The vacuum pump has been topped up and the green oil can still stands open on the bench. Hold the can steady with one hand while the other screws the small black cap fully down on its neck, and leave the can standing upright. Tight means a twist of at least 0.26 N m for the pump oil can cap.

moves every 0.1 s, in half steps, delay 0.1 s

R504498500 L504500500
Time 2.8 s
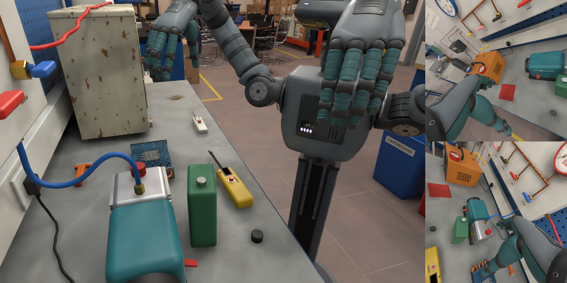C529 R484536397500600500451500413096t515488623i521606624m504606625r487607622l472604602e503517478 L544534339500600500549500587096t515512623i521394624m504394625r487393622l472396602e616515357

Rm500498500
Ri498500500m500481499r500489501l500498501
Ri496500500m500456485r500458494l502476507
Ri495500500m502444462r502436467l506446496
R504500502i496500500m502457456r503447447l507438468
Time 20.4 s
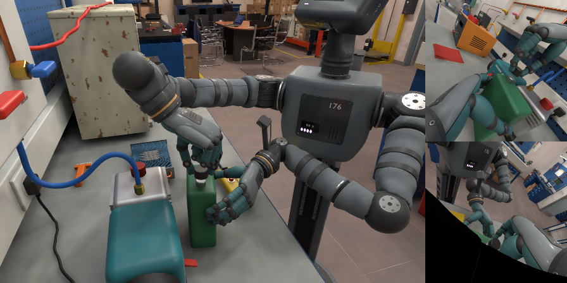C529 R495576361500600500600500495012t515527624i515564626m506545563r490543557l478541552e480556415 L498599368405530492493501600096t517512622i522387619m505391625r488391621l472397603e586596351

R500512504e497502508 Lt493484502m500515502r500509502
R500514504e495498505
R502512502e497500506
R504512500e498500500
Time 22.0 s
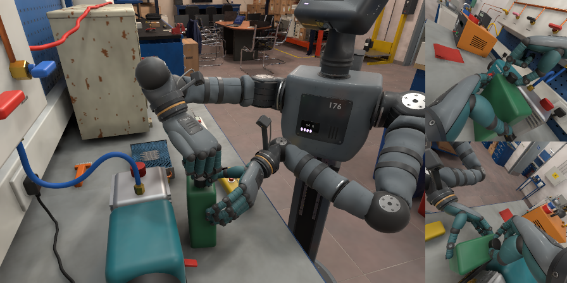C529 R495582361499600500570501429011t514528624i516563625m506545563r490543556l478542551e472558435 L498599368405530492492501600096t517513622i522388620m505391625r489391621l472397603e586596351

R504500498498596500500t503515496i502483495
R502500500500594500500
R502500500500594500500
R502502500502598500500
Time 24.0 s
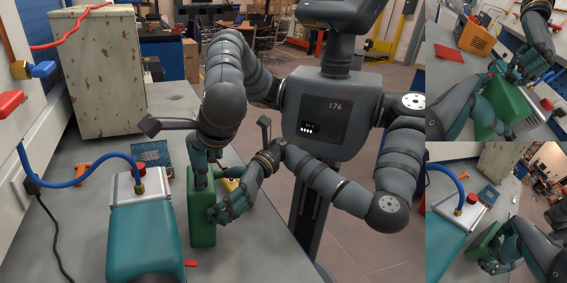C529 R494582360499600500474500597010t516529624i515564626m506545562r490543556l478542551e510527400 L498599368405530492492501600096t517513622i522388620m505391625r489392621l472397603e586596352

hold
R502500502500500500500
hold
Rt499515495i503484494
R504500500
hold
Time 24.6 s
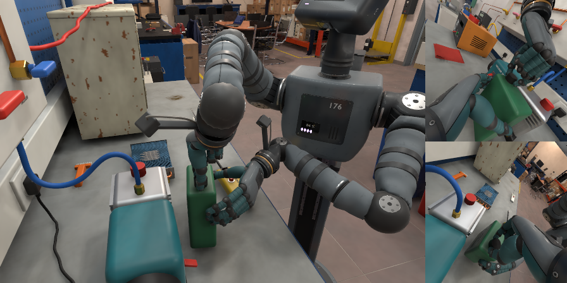C529 R494582360498600500476500597010t516528624i515563625m506545562r490543556l478542551e510527400 L498599368405530492492501600096t517513622i522388620m505391625r489392621l472397603e586596352

R506500501t500509498i501491498
R508500501500498498500t500501500i499499500
R508500499t500499500i499501500
R508500501500498498500t500498500i500501500
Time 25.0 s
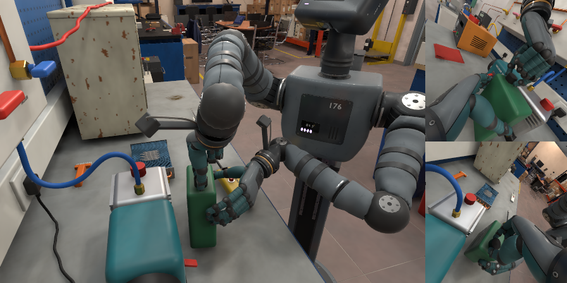C529 R494583360499600500476500597012t516528624i515564626m506545562r490543556l478542551e510527400 L498599368405530492492501600096t517513622i522388620m505391625r489392621l472397603e586596352

R508500501500488498500t500498500i500501500
R506500501500468498500t499497500i500501500e489494511
R504500500500444500500t499492500i500508499m500499504r500498502l500499501e475492523
R502500500498418500500t499493500i500509499m500498507r500499504l501498505
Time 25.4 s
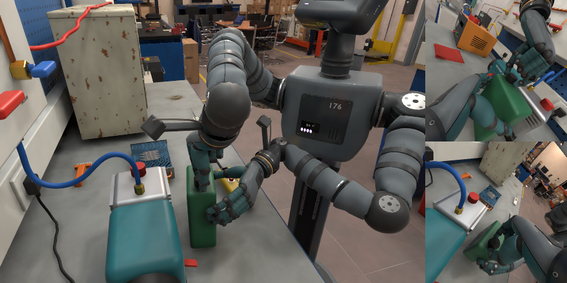C529 R495583360500600500464500593015t516525624i515567626m506545562r490543556l478542551e509526401 L498599368405530492492501600096t517513622i522388620m505391625r489392621l472397603e586596352

R502498502500402500500t499496500m500498508r500497505l500498504
R502496502500396502500i500502500m500500506r500499506l501497504
R502498500500396500500m500501505r500500504l501498503e468476565
R504500502500396500500r500500504l501499503
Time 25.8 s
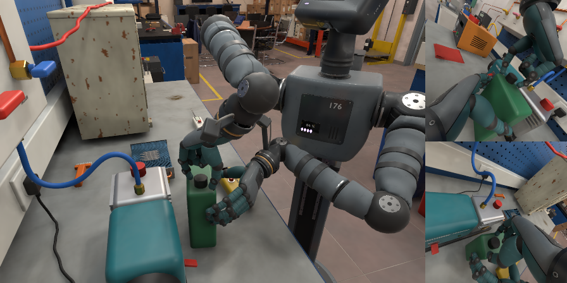C529 R494583360500600500412500547025t515519624i515575625m506543571r490540561l478539555e503520412 L498599368405530492492501600096t517513622i522388620m505391625r489392621l472397603e586596352

R504500502500396500500e435516573
R502500502500396500500m500500501r500500502
R502500502500396500500l500500501
R504498502500396500500r500500501
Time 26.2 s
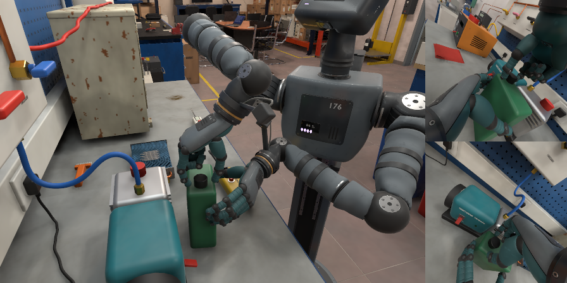C529 R495583360500600500405500468024t515519624i515574625m506544574r490540565l479538558e491522429 L498599368405530492492501600096t517513622i522388620m505391625r489392621l472397603e586596352

R502500500500400500500l500501501e449550570
R502500500500404502500
R502500502500408502500
R502500502500412500500
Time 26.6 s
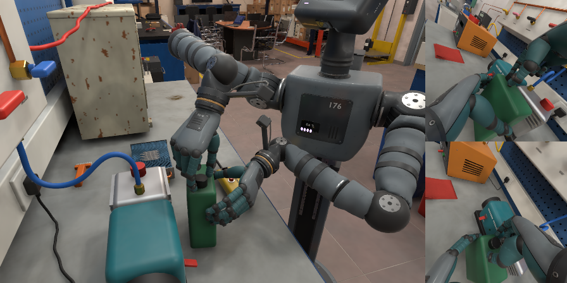C529 R495582360500600500455500411024t515519624i515574625m506543574r490540566l479539559e480533445 L498599368405530492492501600096t517513622i522388620m505391625r489392621l472397603e586596351

R502500500500414500500e477554507
R502500500500414502500e479558487
R502500502500412502500e484554470 Lt493484502i500511504r500512503
R502500502500408500500
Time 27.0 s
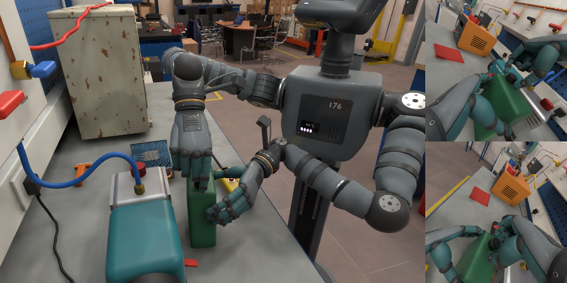C529 R495582360500600500520500402024t515519624i515574625m506543574r490540566l479539559e474545447 L498599368405530492492501600096t517513622i522388620m505391625r489392621l472397603e586596351

R502502500500404500500
R504500500500400502500
R504500500500396502500
R504500500500400500500
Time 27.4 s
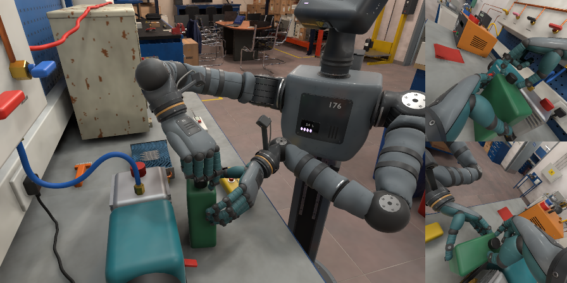C529 R495583361500600500574500433024t515519624i515574625m506543574r490540566l479539559e474551435 L498599368405530492492501600096t517513622i523388620m506391625r489392621l472397603e586596351

R504500500500422500500e530496421
R502500500500448502500
R502498502500474502500
hold
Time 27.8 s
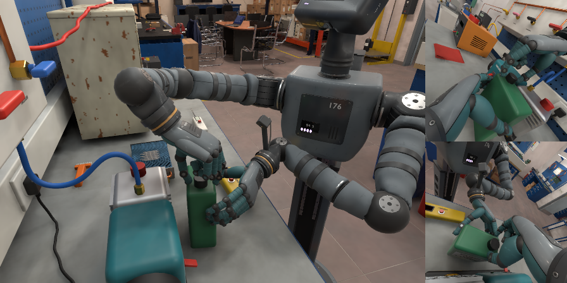C529 R495582360501600500600499496024t515519624i515574625m506543574r490540566l479539559e479551419 L498599368405530492492501600096t517513622i523388620m506391625r489392621l472397603e586596352

hold
hold
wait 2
R502502498
hold
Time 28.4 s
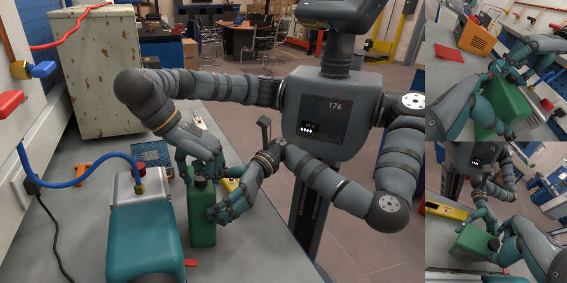C529 R495582360500600500600500499024t515519624i515574625m506543574r490540566l479539559e479551418 L498599368405530492492501600096t517513622i523388620m506391625r489392621l472397603e586596352

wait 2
Rt500503500i500497500
R504498502t500504500i500496500
Rt500504500i500496500
R502498502t500504500i500496500
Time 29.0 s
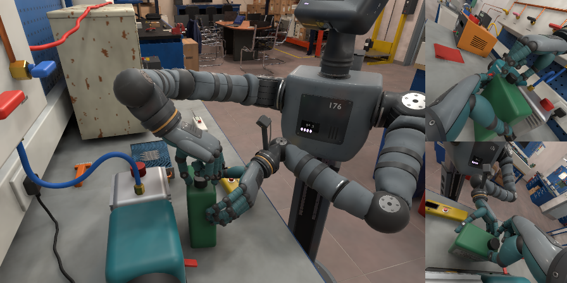C529 R495583360500600500600500499020t515522624i515572625m506543574r490540566l479539559e480551418 L498599368405530492492501600096t517513622i523388620m506391625r489392621l472397603e586596352

Rt500503500i500496500
R502498500t500503500i500496500
Rt500503500i500496500
R504498500500504500500t500504500i500496500
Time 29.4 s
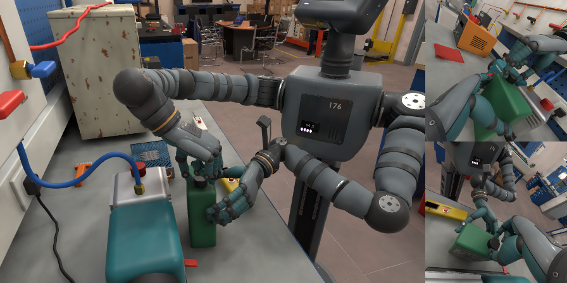C529 R495582360500600500600500499015t515525624i515567625m506543574r490540566l479539559e480551418 L498599368405530492492501600096t517513622i523388620m506391625r489392621l472397603e586596352

R504500500500522500500t500499500i500496500
R504500502500544500500i500496500
R502500502500572500500i500496500e474498567
R502500502500596500500t501504499i500498499
